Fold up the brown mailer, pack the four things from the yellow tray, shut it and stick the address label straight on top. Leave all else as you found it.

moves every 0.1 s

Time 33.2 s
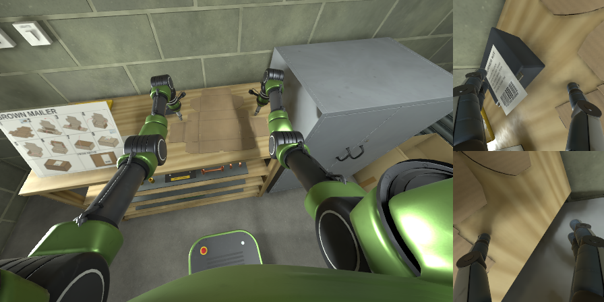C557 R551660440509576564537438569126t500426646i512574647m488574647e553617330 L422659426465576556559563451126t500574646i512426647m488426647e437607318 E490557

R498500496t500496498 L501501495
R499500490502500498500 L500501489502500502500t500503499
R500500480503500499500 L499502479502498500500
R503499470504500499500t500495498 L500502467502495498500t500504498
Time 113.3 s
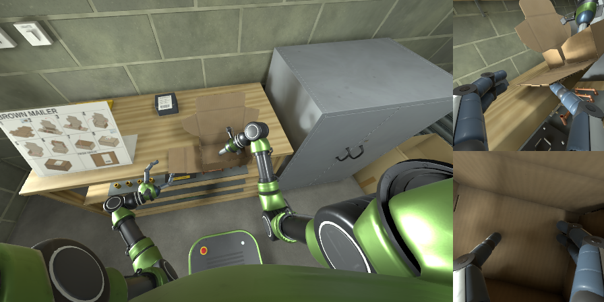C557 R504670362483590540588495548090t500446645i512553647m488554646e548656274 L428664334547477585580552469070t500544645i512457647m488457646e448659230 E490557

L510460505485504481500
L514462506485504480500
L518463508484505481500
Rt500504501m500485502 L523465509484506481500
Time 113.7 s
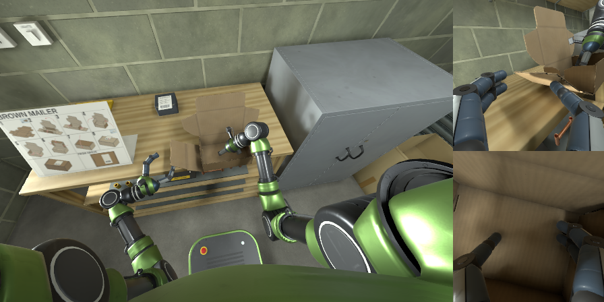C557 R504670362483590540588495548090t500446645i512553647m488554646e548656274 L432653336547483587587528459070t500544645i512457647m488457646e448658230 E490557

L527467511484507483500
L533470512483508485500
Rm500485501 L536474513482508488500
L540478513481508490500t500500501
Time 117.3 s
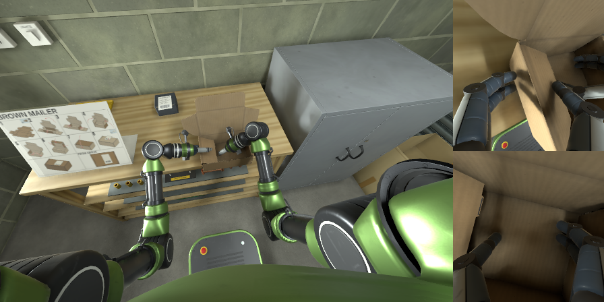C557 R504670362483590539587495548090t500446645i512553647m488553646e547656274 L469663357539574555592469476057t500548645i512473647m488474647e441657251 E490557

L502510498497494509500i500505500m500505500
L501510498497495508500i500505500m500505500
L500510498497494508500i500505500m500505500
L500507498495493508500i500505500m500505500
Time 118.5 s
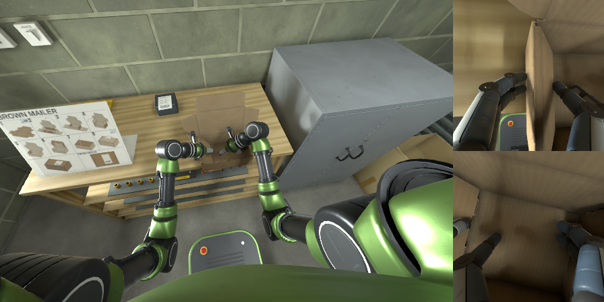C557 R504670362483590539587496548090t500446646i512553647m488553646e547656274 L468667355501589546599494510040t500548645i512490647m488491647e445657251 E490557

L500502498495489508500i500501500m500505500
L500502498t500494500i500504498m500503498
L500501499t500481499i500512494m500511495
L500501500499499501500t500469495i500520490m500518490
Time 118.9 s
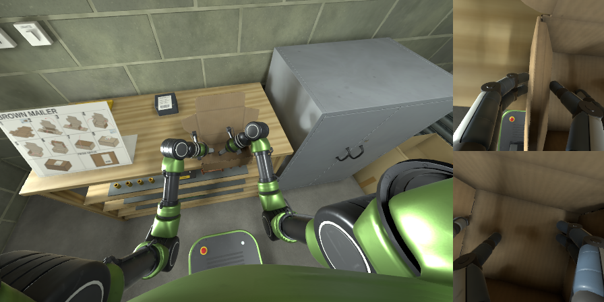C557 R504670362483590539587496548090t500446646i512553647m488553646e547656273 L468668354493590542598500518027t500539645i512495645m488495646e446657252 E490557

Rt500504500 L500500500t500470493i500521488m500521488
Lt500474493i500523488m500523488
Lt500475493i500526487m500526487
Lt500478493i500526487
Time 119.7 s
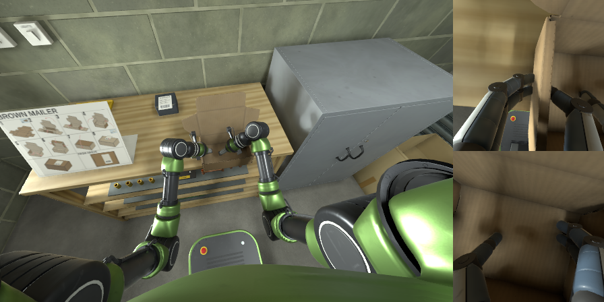C557 R505670362483590539587496548089t500447646i512553647m488553646e548656274 L467668354492591541598501518003t500523643i512503644m488503645e446657252 E490557

hold
hold
Rt500501500
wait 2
Rt500501500 L501499500t500488496i500513492m500514492
L500500499t500497499i500503498m500503498
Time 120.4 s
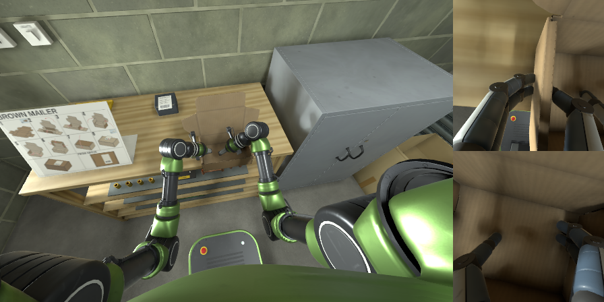C557 R505670362483590539587495548089t500447645i512553647m488553647e548656273 L466668354492591541598500518004t500525643i512504644m488504645e446657252 E490557

Rm500487501 L499501499t500501500i500499500m500499500
Rt500500501 L498501499t500502500i500498500m500498500
L497502499t500503500i500497500m500497500
L496502499t500505500i500493500m500492500
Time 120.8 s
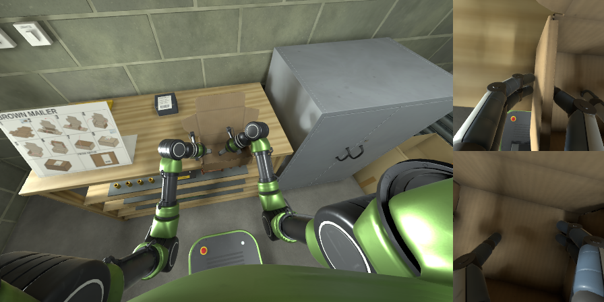C557 R504670362483590539587495548089t500446646i512553647m488552647e547656273 L465669354492591542598500518011t500529643i512501645m488501645e445657251 E490557

L496503499t500510501i500480501m500480501
Rt500501500 Lt500511502i500477502m500477502
Rm500488501 L498502500t500508502
L500501500t500500501i500490501m500490501
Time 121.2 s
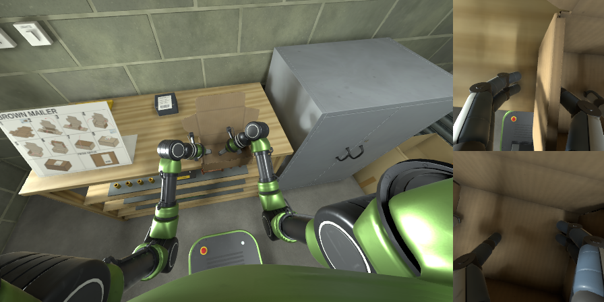C557 R504670362483590539587495548089t500446646i512553647m488552647e547656274 L465669354492591542598500518043t500540645i512479646m488479647e445657251 E490557

Rm500489501 L505501501t500495500
L511500502t500493500
L515499503t500493500
Rm500489502 L516497503t500493500
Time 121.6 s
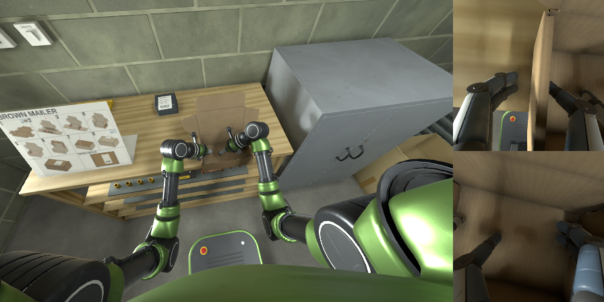C557 R504670362483590539587495548089t500446645i512553647m488552646e547656274 L468669354492591542598500518038t500532645i512477647m488476647e445657251 E490557

L512497502t500493500
Lt500494500
hold
hold
hold
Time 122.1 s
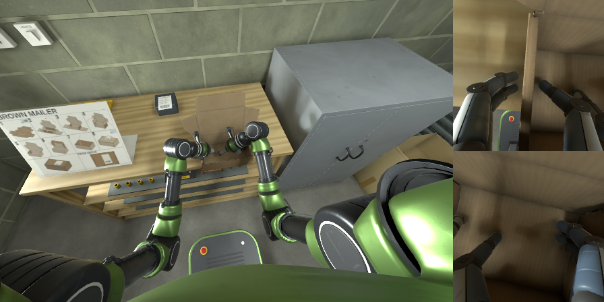C557 R504670362483590539587495548089t500446645i512553647m488553647e547656274 L470669355492591542598500518031t500525645i512476647m488476647e446657252 E490557

Rm500490501 L500490501507500501500
Rt500499500 L499479502514499502500
L498470502520499504500
L497467502523499504500
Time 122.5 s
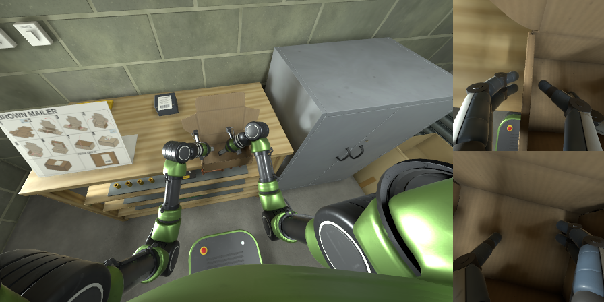C557 R504670362483590539587495548089t500446645i512553647m488552646e547656273 L470663356490584554598500518031t500525645i512476647m488476647e446658249 E490557

L497468500524500505500
L497470500524500504500
L499472500524500505500
Rm500491502 L502476500524500504500
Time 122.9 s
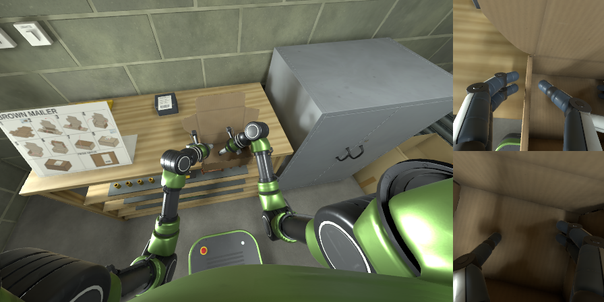C557 R504670362483590539587495548089t500446645i512553647m488552646e547656274 L469653356486567573598500519031t500525645i512476647m488476647e445659240 E490557

L507482501524500505500
L513488502524500504500
L520493504524500505500
L524499505523500504500
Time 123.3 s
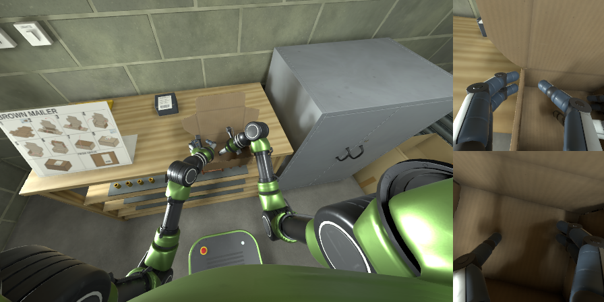C557 R504670362483590540587495548089t500446645i512553647m488553647e547656274 L473648358483545588598500519031t500525645i512476647m488476647e443659231 E490557

L520506504517500503500
L512513502
L505515500
Rm500492502 L502514500
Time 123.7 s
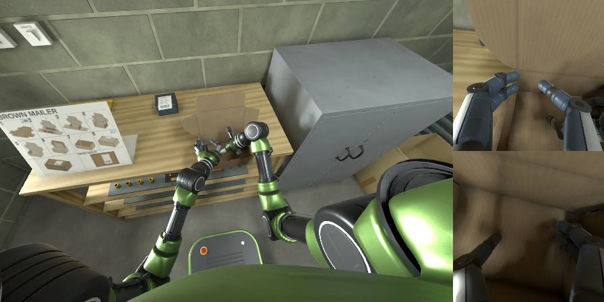C557 R504670362483590540587495548089t500446645i512553647m488553647e547656274 L477650359482533593598500519031t500525645i512476647m488476647e441658227 E490557

Rm500492502 L502514500
Rt500498501m500492501 L502515500
L501515500m500499500
L501514500
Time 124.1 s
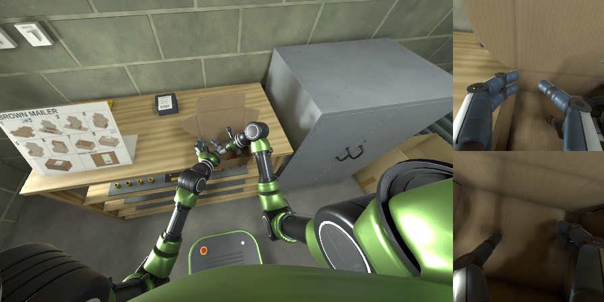C557 R504670363483590540587495548089t500447646i512553647m488553647e547656274 L478651359482532593598501519031t500525645i512476647m488476646e440658227 E490557

hold
Rm500495501
Rt500502500i500497500m500496500 Lm500500501
Rt500506500i500494500m500494500
Rt500507499
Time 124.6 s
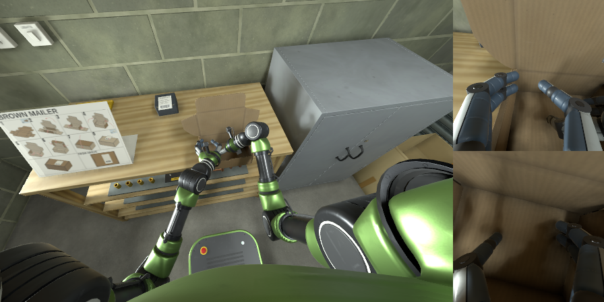C557 R504670363482590539587496549087t500448646i512550647m488554646e547656274 L478651359482532593598502519032t500525645i512476647m488476646e441658228 E490557

Rt500506500i500497500m500494501
Rt500503500i500501500m500495501
Rt500501500i500502500m500495501
Rt500500501i500503500m500496501 L495503497t500509500i500491500m500490501
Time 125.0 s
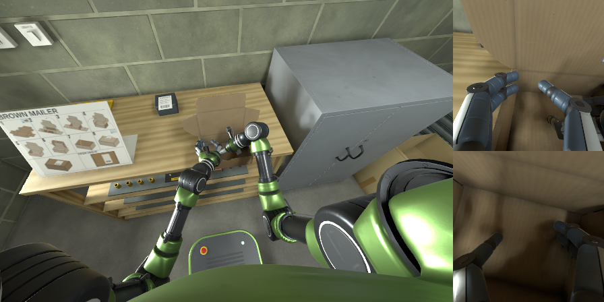C557 R504670363482590539587496549086t500449645i512549647m488554646e547656274 L478651359482532593598502519032t500525645i512476647m488476646e441658228 E490557

Rt500499500i500503500m500497501 L485483492t500517500i500482500m500478500
L473468485497504496500t500524500i500476500m500466499
L461456478499509495500t500521500i500478500m500456498
Ri500501500 L459462477499515494500m500481498
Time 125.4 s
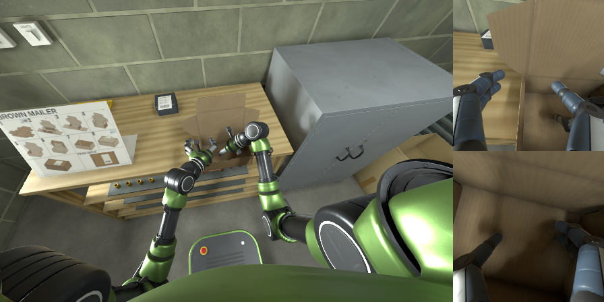C557 R504670362482590539587496549088t500448645i512551647m488554645e548656274 L470642354488535593599498513087t500550646i512451647m488441646e441658224 E490557

L462476480499520494500m500499500
Rt500499501m500498501 L468488486499523494500m500507501
Ri500501500 L472496492499524494500t500501500m500506501
L474500498499525493500
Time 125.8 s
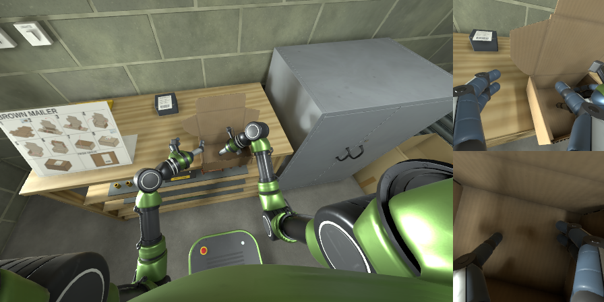C557 R504670362482590539587496549088t500448646i512552647m488554646e548656274 L460638349513537592599492490090t500554645i512447647m488446646e445658223 E490557

Rt500499500 L474501504499525493500
L474500510499525494500
L474497516498525494500
L475493523498525494500
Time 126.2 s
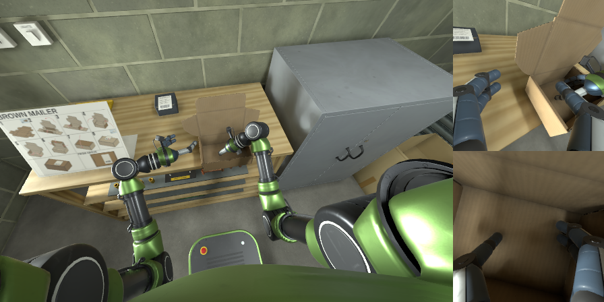C557 R504670362482590539587496549088t500448645i512552647m488554645e548656274 L453638352540536584592484463090t500554645i512447647m488447646e443659237 E490557

L477489529498525494500
L487485534498525495500
L502483537498524495500
L523486535499521497500
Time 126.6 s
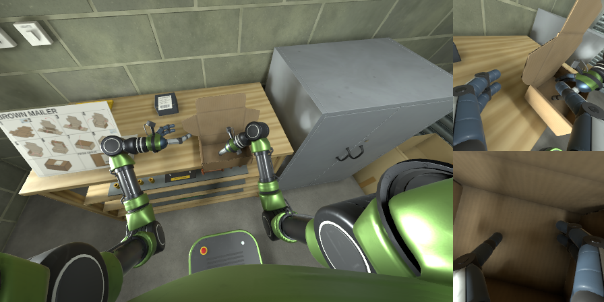C557 R504670362482590539587496549088t500448645i512552647m488554645e548656273 L450634362563534570577478441090t500554645i512447647m488447646e433655259 E490557

L545493527499515498500
L550498509500508500500
L538501486500502502500
L524501469501498503500
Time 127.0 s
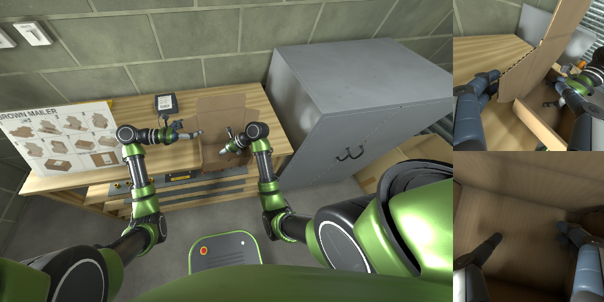C557 R504670362482590539587496549088t500448645i512552647m488554645e548656273 L463633364569534563572478434090t500554645i512447647m488447646e434652266 E490557

L518502460502495503500
L522503461503493504500
L530503466503491504500
L538502475503490504500m500503501
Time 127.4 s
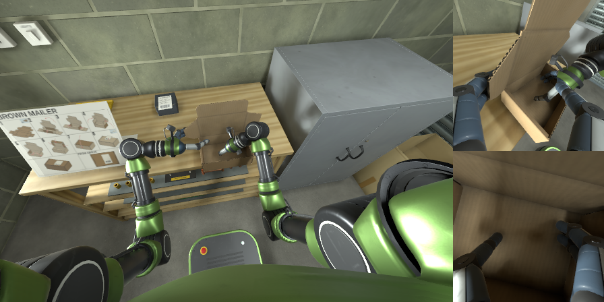C557 R505670362482590539587496549088t500448645i512552647m488554645e548656273 L470634353562535570577483439093t500554645i512447647m488441646e439657253 E490557

L543500485502489503500m500506501
L545498497501489502500m500508501
L545497509499488499500i500503500m500508501
L542496519498488497500i500505500m500507500
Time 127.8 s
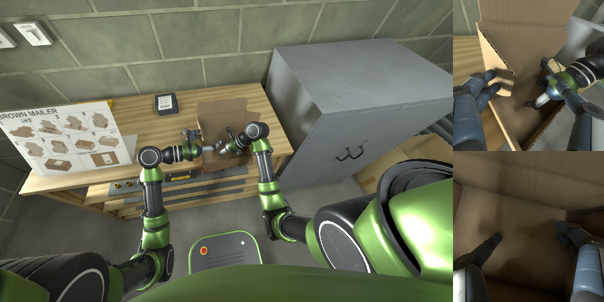C557 R504670362482590539587496549088t500448645i512552647m488554645e548656274 L483633353552536577585485450093t500554645i512440646m488448647e443658244 E490557

L538496527497488496500i500508501m500504500
L532497534497489495500i500510501m500499500
L524498540497489495500i500510501m500497500
L516499538498491496500i500508501
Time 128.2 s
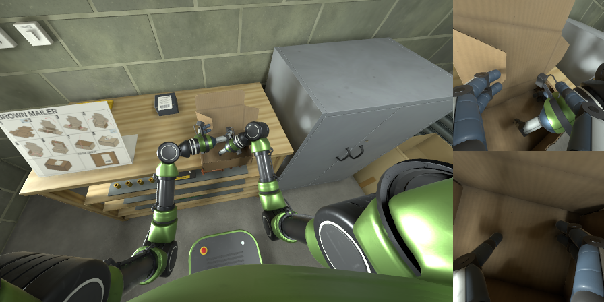C557 R504670362482590539587496549088t500448645i512552647m488554645e548656274 L492633363544537582590479462088t500554645i512449646m488448647e445658248 E490557

L508500529
L503500518i500502501
L500500509
Li500499500
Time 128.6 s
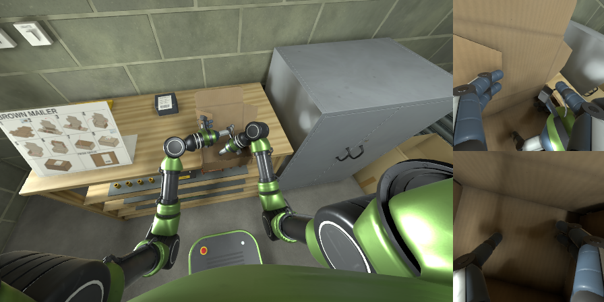C557 R504670362482590539587496549088t500448645i512552647m488554645e548656274 L493632369541537583591477465087t500554645i512452647m488448647e446657253 E490557

Li500498500
Li500496500
Li500495500
L498500491501502501500i500494500
L495500474501505502500
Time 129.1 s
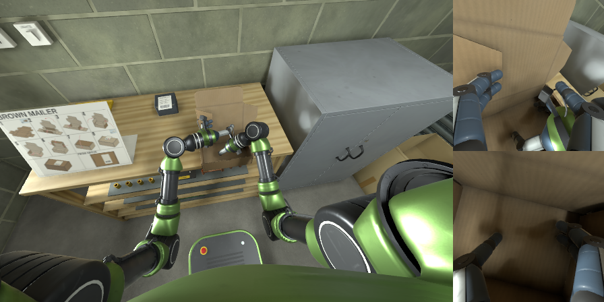C557 R504670362482590539587496549088t500448645i512552647m488554645e547656273 L493632368542537583591478464088t500554645i512450647m488448647e446657253 E490557

L491500459502508503500i500494499
L488501454502509503500i500495499
L483502451502510503500
L477503446502510504500
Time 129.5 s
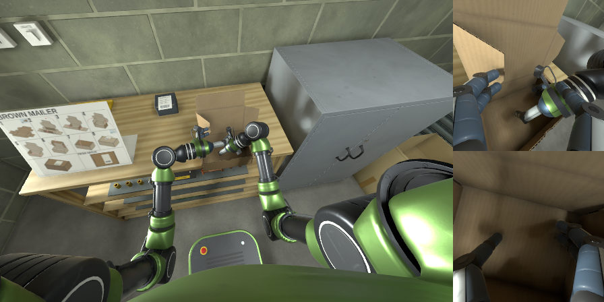C557 R504670362482590539587496549088t500448645i512552647m488554645e548656274 L489633354548536580588482456091t500554645i512445646m488448647e444658244 E490557

L478503450502509503500
L485502465i500501500
Li500502500
L498500494
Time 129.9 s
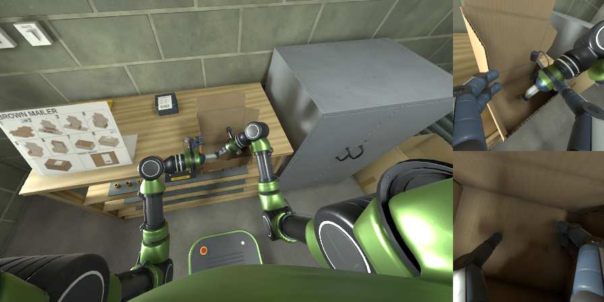C557 R504670362482590539587496549088t500448645i512552647m488554645e548656274 L484633343552536577585484450090t500554645i512445646m488448647e444659234 E490557

Li500502500
hold
L500500500
R501508499 L500500499
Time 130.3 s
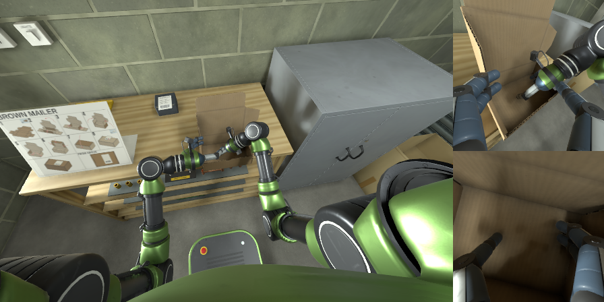C557 R504670362482590539587496549088t500448645i512552647m488554645e548656274 L484633343552536577585484450090t500554645i512447646m488448647e444659234 E490557

R501492495500503501500 L504504483498502500500
R501471491501506501500 L509508463495504501500
R504450486504509502500m500499501 L514509455490503503500
R509434483507512503500t500499500 L516507461486501507500
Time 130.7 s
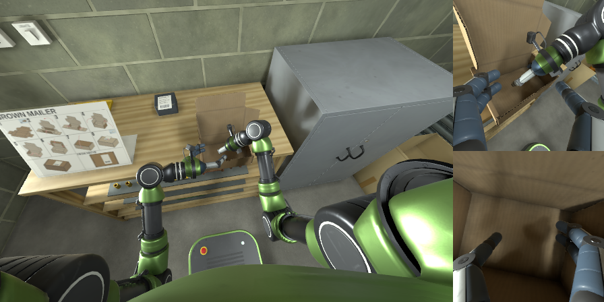C557 R505661359484589542590496543088t500447645i512552647m488553646e548656272 L487635332554542573584483448090t500554645i512447646m488448647e444658226 E490557

R520436482510512505500i500501500 L515504478482498511500
R531444485513512508500 L513503495481496513500
R542456488515508511500 L510503508480494514500
R548466490517504513500 L509503516481492515500
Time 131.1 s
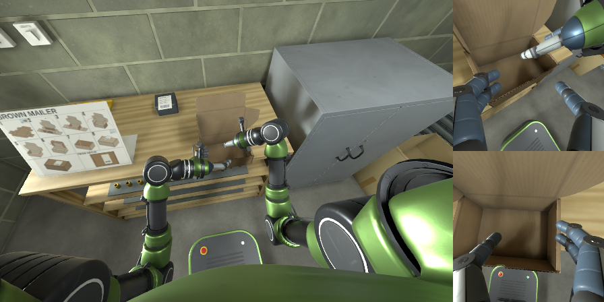C557 R514644355482581555595499532089t500446645i512553647m488553647e550657269 L491637331544562565588484456090t500554645i512447646m488448647e444659233 E490557

R551474491518499514500 L507503520482491515500
R551478492519496515500 L507504523483490515500
R550479494519495514500 L506506526483489515500
R549480497520496513500 L505510529484488516500
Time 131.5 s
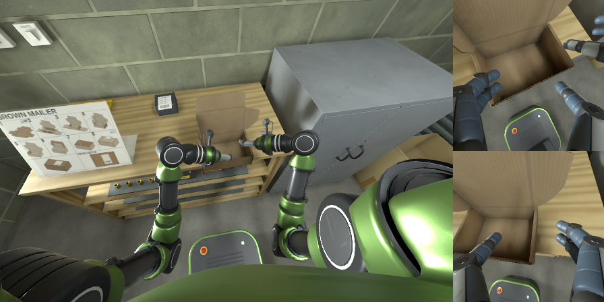C557 R530636354468565569593508536089t500446645i512553647m488553647e553658259 L492640338525580555594492468090t500554645i512447646m488448647e447657251 E490557

R546480503521499511500 L504515533484488516500
R541482512522502509500 L504522537485488516500
R530486527521503507500 L501534539487489513500
R518490544518501505500 L499546539490490509500
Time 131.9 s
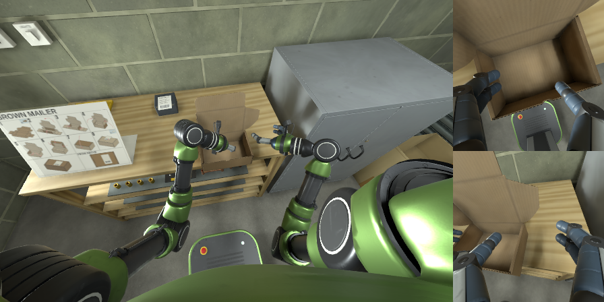C557 R542630359462544582592509538089t500446645i512553647m488553647e553659255 L492648350505590543598504481090t500554645i512447646m488448647e453653265 E490557

R503496557513496505500 L494558535495492503500
R490502563507490506500 L492564529500495498500
R479505558502485507500 L491557519503497497500
R473506548498481507500 L494543510
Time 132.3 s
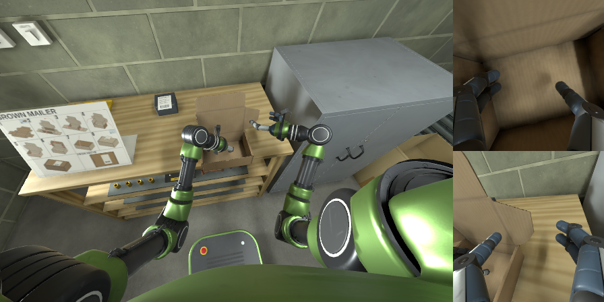C557 R539631377451534580587511548089t500446645i512553647m488553647e558657268 L491666358502591541599504486090t500554645i512447646m488448647e452653264 E490557

R470505532497479508500 L496528503
R469504518497478508500 L499518500
R469504505497478509500 L499511499
R469503496497478508500
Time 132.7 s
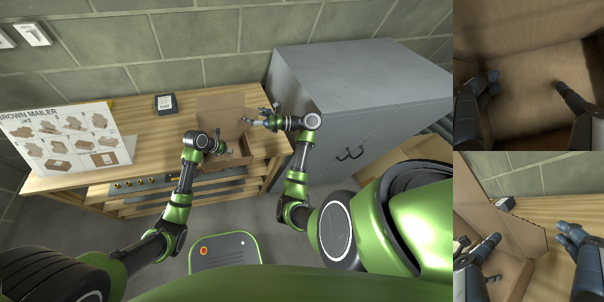C557 R529632384431531565572521567089t500446645i512553647m488553647e560654282 L490670360502590543599504487090t500553645i512447646m488447646e451654262 E490557

R480502484498484506500
R495501472499491502500
R503502462501498499500 Lm500500502
R503502456502502497500 L499510498
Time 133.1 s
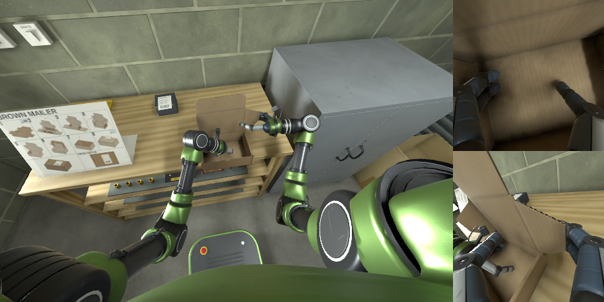C557 R527633375424530557564523573089t500446645i512553647m488553647e560654281 L490670360502590543599504487090t500554645i512447646m488447646e451654262 E490557

R494503456503504495500
R484503457503504495500 Lm500500502
R473501463503505495500 Lt500501501
R464500471502506495500
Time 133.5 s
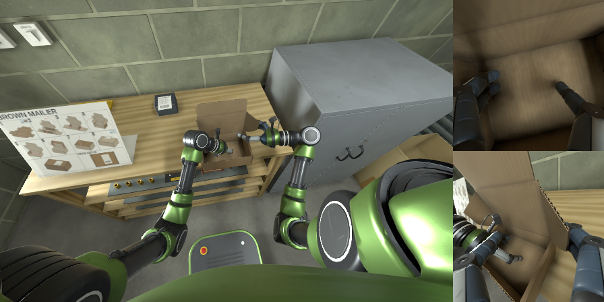C557 R522634363428532562569517570092t500446645i512553647m488558646e556657268 L490670360502590543599504487089t500553646i512447646m488446646e451654262 E490557

R458498483500508497500m500494501 Lt500502501m500501502
R454496494498510499500m500493501 Lt500502500
R454495505497511502500i500497500m500493501 L498511499
R455495515496512503500i500495500 Lt500502500
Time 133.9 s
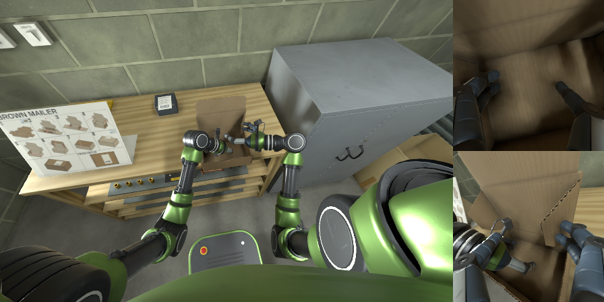C557 R509633361436534569576517562092t500446645i512559646m488551647e553659259 L490670360502590543599505487090t500553646i512447646m488447647e451654263 E490557

R459497524496511504500i500492500m500498500
R464498531497511504500i500491501m500502500
R474500529498508503500i500492501
R484500523i500494501 Lt500502499
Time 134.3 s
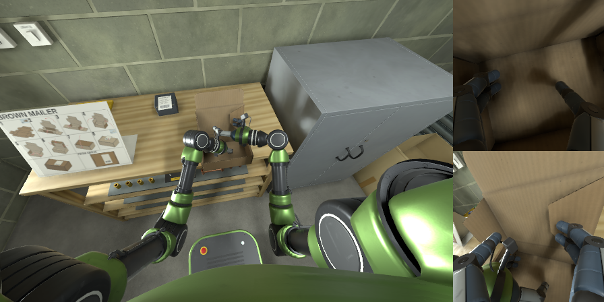C557 R499632370443535575582522552089t500446645i512552646m488552647e552658262 L490670360501590543599505487090t500554646i512447646m488447647e451654263 E490557

hold
R497500507 Lm500500501
Lt500502500
Ri500499501
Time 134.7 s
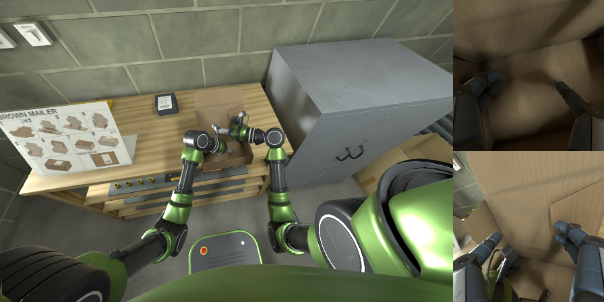C557 R498632372444534575583523551088t500446645i512550647m488552647e551658264 L490670360501590543599505487090t500554645i512447646m488447647e451654263 E490557

R499500501i500500501
R500500500
R507500488501497499500i500501500
R516500474502494498500
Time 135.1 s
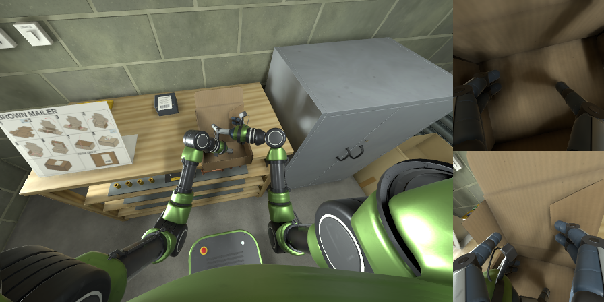C557 R499632370443534575582522553088t500446645i512550647m488552647e551658263 L490670360501590543599505487090t500554645i512447646m488447647e451654263 E490557

R524501464502491497500i500502500
R528501461502490497500i500503499 Lt500502500
R534502459503490497500
R540503457503490498500i500503499
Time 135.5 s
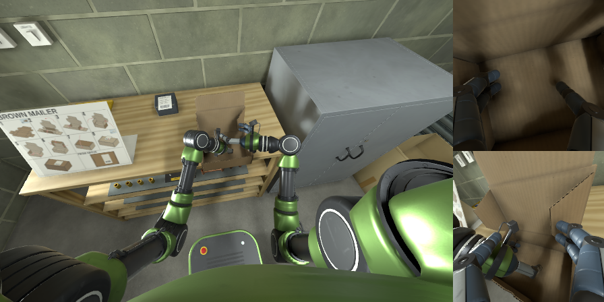C557 R508633358437534570577518561089t500446645i512553646m488552647e552659256 L490670360501590543599505487090t500554645i512447646m488447647e451654263 E490557

R534503465i500502500
R522501478501495499500i500501500
Ri500499500 Lm500499500
hold
